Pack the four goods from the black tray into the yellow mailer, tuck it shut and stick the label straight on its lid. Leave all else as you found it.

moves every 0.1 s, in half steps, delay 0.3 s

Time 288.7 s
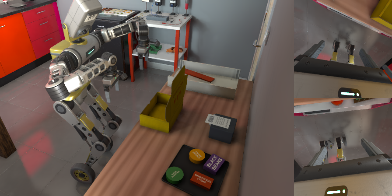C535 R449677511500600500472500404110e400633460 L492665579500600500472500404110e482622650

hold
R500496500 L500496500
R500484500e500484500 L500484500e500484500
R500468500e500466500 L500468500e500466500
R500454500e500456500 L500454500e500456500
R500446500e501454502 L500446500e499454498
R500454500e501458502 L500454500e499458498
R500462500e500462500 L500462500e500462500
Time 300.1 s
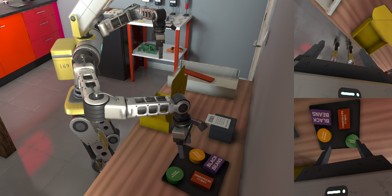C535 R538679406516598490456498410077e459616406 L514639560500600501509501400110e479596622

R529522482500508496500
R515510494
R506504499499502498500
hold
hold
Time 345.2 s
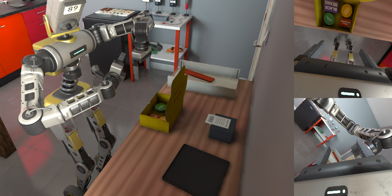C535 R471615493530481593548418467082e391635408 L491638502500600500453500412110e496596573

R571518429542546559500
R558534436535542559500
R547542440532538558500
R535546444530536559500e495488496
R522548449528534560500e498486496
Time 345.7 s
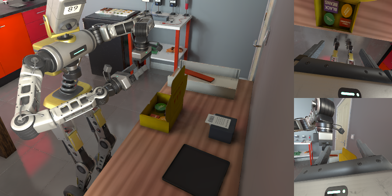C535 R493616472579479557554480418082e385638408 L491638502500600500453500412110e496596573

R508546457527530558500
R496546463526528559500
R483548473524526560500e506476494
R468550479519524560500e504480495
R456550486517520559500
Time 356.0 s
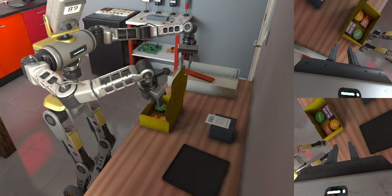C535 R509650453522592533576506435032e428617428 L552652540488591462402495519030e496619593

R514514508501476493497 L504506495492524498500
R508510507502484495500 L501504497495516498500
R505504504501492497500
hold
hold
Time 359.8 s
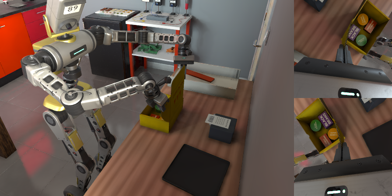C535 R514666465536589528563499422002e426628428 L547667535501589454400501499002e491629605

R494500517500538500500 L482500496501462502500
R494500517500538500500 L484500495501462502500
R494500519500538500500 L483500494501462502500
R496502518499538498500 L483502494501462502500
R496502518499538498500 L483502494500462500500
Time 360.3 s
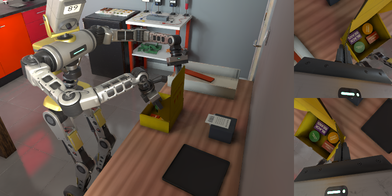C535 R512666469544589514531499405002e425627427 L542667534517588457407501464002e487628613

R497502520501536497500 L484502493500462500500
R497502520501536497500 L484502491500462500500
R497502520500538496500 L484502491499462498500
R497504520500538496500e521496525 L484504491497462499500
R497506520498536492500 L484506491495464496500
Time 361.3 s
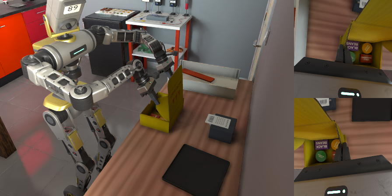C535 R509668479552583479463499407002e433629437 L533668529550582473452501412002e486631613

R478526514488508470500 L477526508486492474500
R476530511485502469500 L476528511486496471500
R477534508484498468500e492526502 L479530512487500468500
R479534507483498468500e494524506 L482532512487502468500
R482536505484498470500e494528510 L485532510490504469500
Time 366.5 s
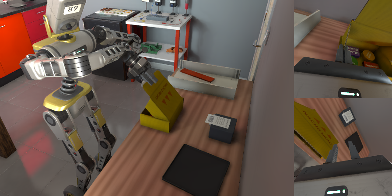C535 R507645493567571476550433445038e436594444 L522683533586532460458499409002e473643624

R515510551481484515504
R502514537488488511500
R490520524494494506503
R484526513
R481528511500500500503
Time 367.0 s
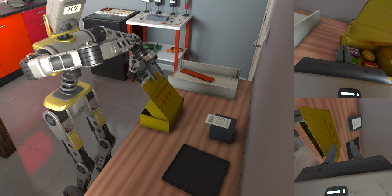C535 R512648508559576473569435466042e442595462 L522683533586532460458499409002e473643624

R482530510
R484536509501500502503
R489538506e504514503
R495540503e503514501
R500534500e504514503
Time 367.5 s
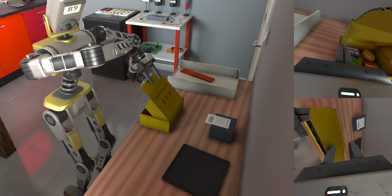C535 R508654511558576472569435467050e443598463 L522683533586531460458499409002e473643624

R503526501e502508504 L500498500502500504514
R501518502e501506502
R502508499
L496500505
L486496508
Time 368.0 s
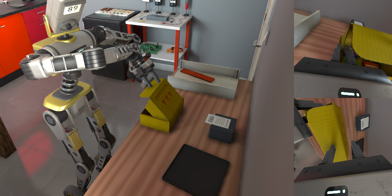C535 R507661512558577473569436467051e444600464 L522682533586532460458499409016e473643624

L471492518
R504502495499500498500 L457488530
L464490547499500503500
L486496562500500504493
R503504496 L515502560502502512500
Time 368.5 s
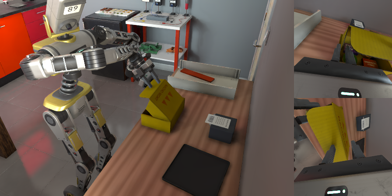C535 R507661512558577473570436467051e444600464 L516681537586533460458499409016e471640628

L539502545501506522492
L557500528503508530500
L563500515503508535500
L560498501501508536500
L553498489501508536500
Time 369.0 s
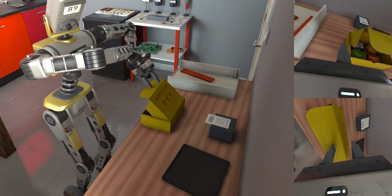C535 R507661512558577473570436468051e444600464 L521680550578546458456494411000e465624637

L549500477503508535500
L548504471503510535500
L546506468502510537500
L547506465503510539500
L545504461503510539500e557520437
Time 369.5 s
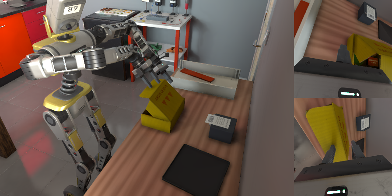C535 R507661512558577473570436468051e444600464 L536680547556569454453481414000e470625633

L544502460502510537500
L540504453502510537500
L530508438502510537500
L519510423502510537500
L511512412504508537500
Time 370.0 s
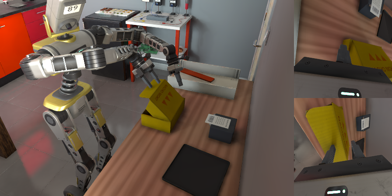C535 R507661512558577473570436468051e444600464 L548681537525584452455466417000e485631615

L504512404503508535500
L495514400502506529500
L486518400503504521500
L475520404
L471520413502500504500
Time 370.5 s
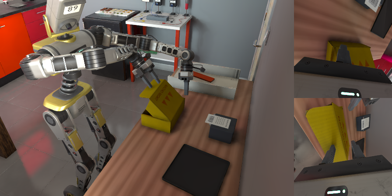C535 R507661512558577473570436468051e444600464 L550683512492588453461454420000e496633580

L476516436
L486510458
L495506482
hold
hold
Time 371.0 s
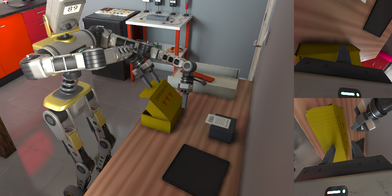C535 R507661511558577473570436468051e444600464 L544687492487588455462453420000e495634562

hold
L500500500
L500502500
L498508501
L495516503e501504511
L489526506e501510518
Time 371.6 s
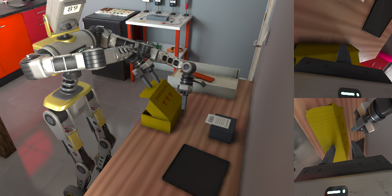C535 R507661511558577473570436468051e444600464 L544688492487588454462453420000e495634562

L488530507e497516520
R504506495 L486528508e498516522
R504512495 L485518506
R506520494 L489512506
R507526496 L493504504
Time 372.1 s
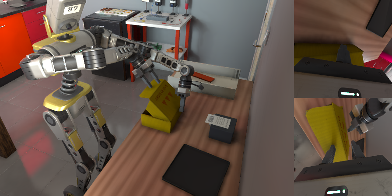C535 R507662512558577473570436468051e444600464 L541694493487588454462453420000e494637566

R509530495
R511532494
R510532492
R510532492501500497493
R511534491
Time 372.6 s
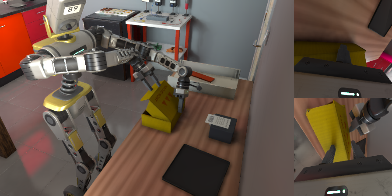C535 R508668511558577473570436468051e445604465 L540695494488588454462453420000e495638569

R514532492499502498493
R511532494
R506532494
R503532496
R501532497499500498503
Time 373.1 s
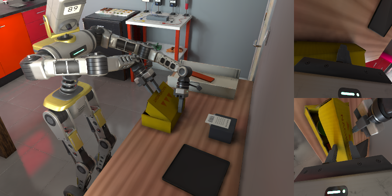C535 R509676510558577473570436467037e445609466 L540695494488588454462453420000e495638569

R501532497
R499530498501500502510e501508506
R496524500504500507500e500506500
R492516502506500511511
R489514504509502516500
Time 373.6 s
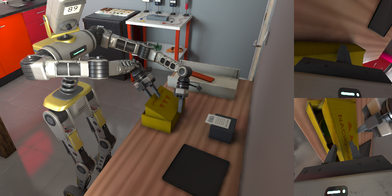C535 R508684511557578473571437467050e446613467 L540695494488588454462453420000e495638569

R485512506510502518508
R483512507509500516500
R487516505505500513500
R489524506
R491532505502500504500
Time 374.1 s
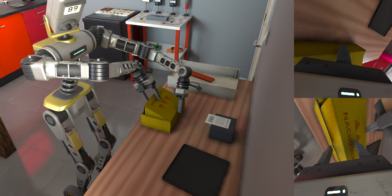C535 R504687512546586479578449463069e445615465 L539695494487588454462453420000e495638569

R493534504
R495530503
R496526502
R496520502
R498514501
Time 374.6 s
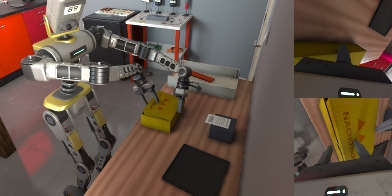C535 R503694513543588480579452462069e445619466 L539695494487588454462453420000e494638569

R498510501
hold
hold
R496496502 L504492498
R496486502 L507482496
R496466502 L511466494
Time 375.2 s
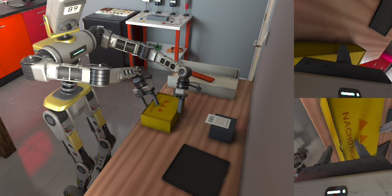C535 R503697513543588480579452462070e445621467 L539695494487588454462453420000e494638569

R496450502e500464491 L513454495501502497500
R496444500504502500500e499462487 L513454495502506492500
R497448499511506499497e497470479 L513462495505510488500e502482495
R500462496518510499500 L510478497508514482500e504484498
R505472488524514498487 L509488500510518476500
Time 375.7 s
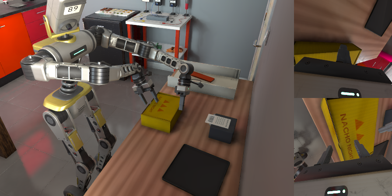C535 R502689514543588480580453462069e445615464 L541687493488588455461454420000e495633567

R510480476529516495500 L510494501511520471500
R514490463532518496481 L507500501511522471510
R519492448533518498500 L508502498511522471507
R521494438533518498482 L510504497511522471500
R524494432533518498500 L510506497511522471500
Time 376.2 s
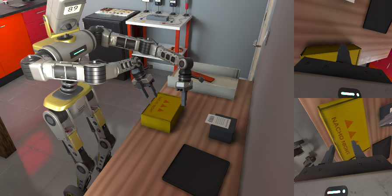C535 R503680510544590494573461444038e442614452 L544683493500593463441471425003e496630567

R528494430533518498491 L511506496511522471510
R531496428531518499500 L512508493511522471500
R532500430530518497495 L513508491511522471505
R531502437529518498500 L515508490511522471500
R529504445526516497500 L518506490512522473505
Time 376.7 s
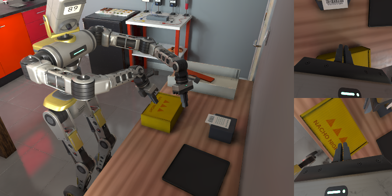C535 R509678493546588514561480423004e432620434 L547684492519594472422497438014e497629568

R522504458520510498500 L518506492512522473500
R515504473513506499500e491508491 L518504492511520471505
R509502488 L518502490511522471500
R503502496 L519500489511522471505
L520498491511522471500e502492495
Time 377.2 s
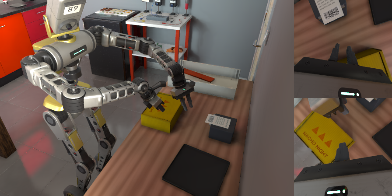C535 R516679478550582528550499413000e427625428 L551686489539589476414526456029e496629566

L520498491511522471506
L520494491511522471500
L518496492511522471504
L520496491511522471500
L520496491511520471500
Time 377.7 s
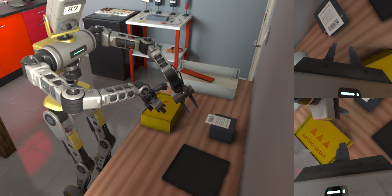C535 R517679477550582528549500413000e426625428 L556685487557578475418553478040e496628565

L519498489511520471500
L518498490512522473500
L518500492512522473500
L518500492510522472503
L516502491508520473500
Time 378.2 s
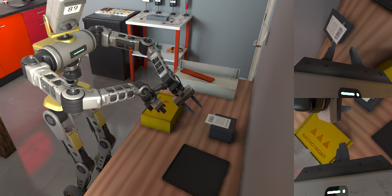C535 R517679477550582528549500413000e427625428 L562684484571564470433574500044e496629565

L514502492510518476500
L510502492506514483500
L507500496503508489500
L504500500502502495500
hold
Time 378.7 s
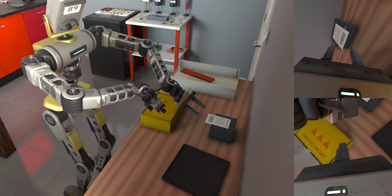C535 R517679477550582528549500413000e427625428 L566684482578549461454587519047e496632565

hold
hold
L504502498
L509504495500502500500
L516508491
L521512488
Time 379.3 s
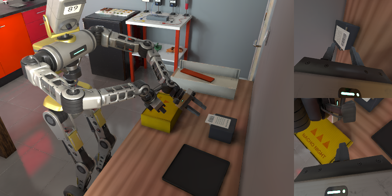C535 R517679477550582528549500413000e427625428 L567685481579547460458588521047e495632564

L525514486
L526514486
L525514488
L520512491
L514508492
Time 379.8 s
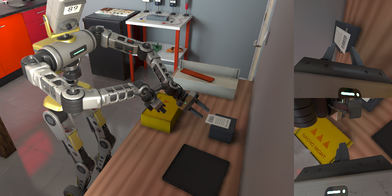C535 R517679477550582528549500413000e427625428 L572687479579547460458588521047e493635557

L509504495
L504502498
hold
hold
L500500500500502500460
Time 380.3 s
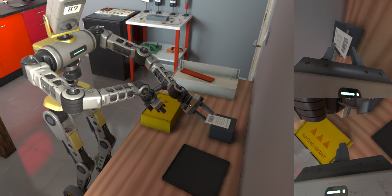C535 R517679477550582528549500413000e427625428 L576690477579547460458588521047e490637550

L500500500500502500460
L500500500500500500460
L500498500500500500483
hold
L500500500
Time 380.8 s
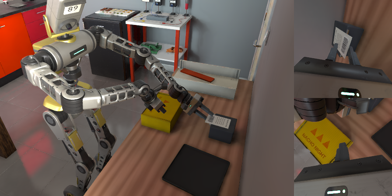C535 R517679477550582528549500413000e427625428 L576690477578547459458588522005e491637551

hold
hold
L498500501
L498492501
L498478501
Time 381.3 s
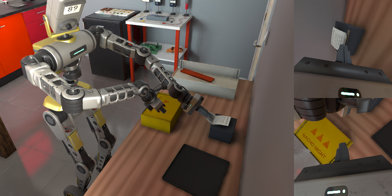C535 R517679477550582528549500413000e427625428 L576689476579546459459589521000e491637551

L501464502
L501456502e515464515
L500446500
L500440500
L498436501
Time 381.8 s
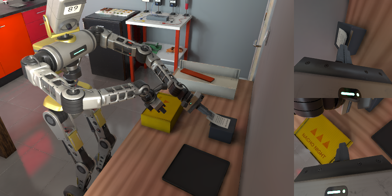C535 R517679477550582528549500413000e427625428 L576684477578547459458588522000e493631554

L491434505
L481438511500498500500
L460452522
L437470535500498500500
L419488544500498500500e508482576
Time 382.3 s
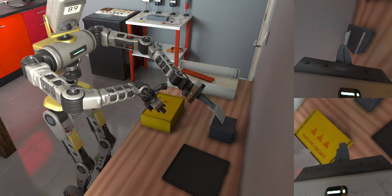C535 R517679477550582528549500413000e427625428 L575667477578547459458588522000e497621561

L411502549e503488571
L404510550
L402510550500498500500
L402512550
L403510549e494502547
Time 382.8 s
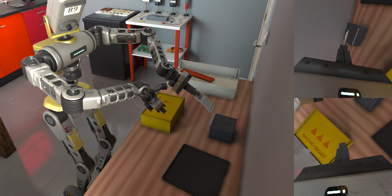C535 R517679477550582528549500413000e427625428 L555662488579547461458588521000e498617580

L403510549
L404510546500498500500
L411516542
L426520536500498500500
L448524526e498510501
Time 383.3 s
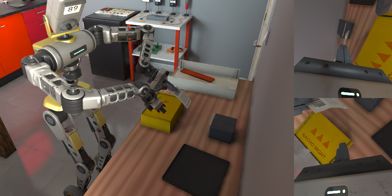C535 R517679477550582528549500413000e427625428 L529664501579547461458588520000e496619592

L469520515501498502500e500508496
L487510505
hold
hold
L501508497
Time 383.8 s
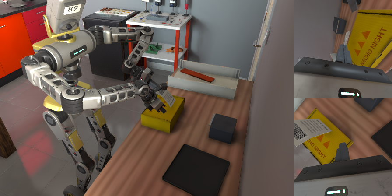C535 R517679477550582528549500413000e427625428 L514668509580547463457588520000e496622593

L502516499
L504526498
L504532498
L500534500
R501500502 L496532502
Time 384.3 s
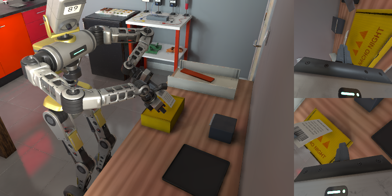C535 R517679477550582528549500413000e427625428 L514671508580547463457588520000e496624593

R506502515 L491530505
R515506531 L485530506
R529514557 L486530508
R540520581 L488532507e499512494
R545522594 L489532506
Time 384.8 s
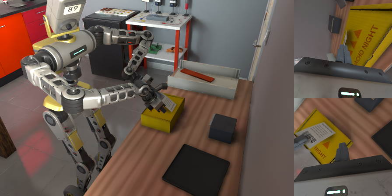C535 R518680480550582528549500413000e429626430 L513680509580547463457588520000e495629592

R544522588500498500500 L491530505
R531524561 L495520503
R516526532 L496510502500500500510
R506526511 L498504501500500500508
R502526504 L500502500500500500504
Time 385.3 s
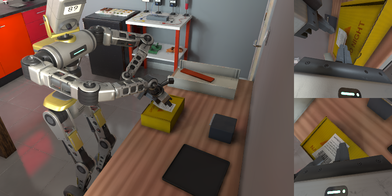C535 R528685501549582529550500414000e440630450 L510688510580547463457588520000e495633591

R500518500
hold
L500500500
L498500501
L490498503
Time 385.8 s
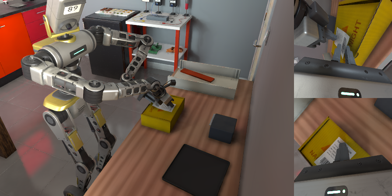C535 R530690503550582529550500414000e440633453 L510689510580547463457588520014e494633591

L483498507
L478496510
L475492514500500500503
L479484521
L490476531500500500511
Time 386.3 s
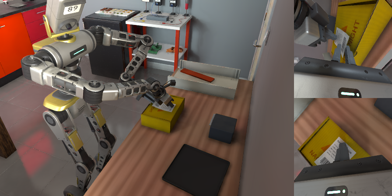C535 R530690503550582529550500414000e440633453 L507688511580547462457588520014e494634591

R499500498e502490499 L515474551e490466560
R496492500 L539474575500500500513e475452596
R482488508 L554474589e456450618
R468486516 L556474593500500500512e438456619
R464496518 L556474593e424458615
